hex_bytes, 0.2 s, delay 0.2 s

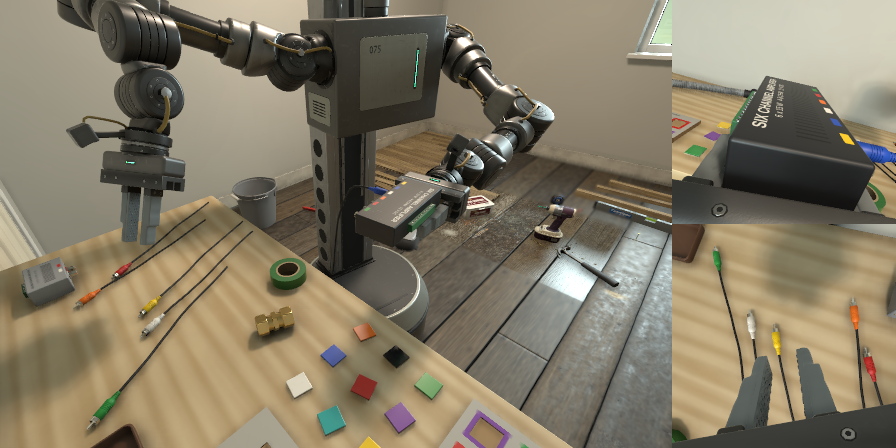R -307 278 422, -14 87 -48, -96 0 29, 24. L 89 262 421, -62 0 -78, -78 -1 62, 60. Camera 389, -2 53 85, 100 3 0

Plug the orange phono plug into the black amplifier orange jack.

83F9959457B8803883C918008018008008008008C1
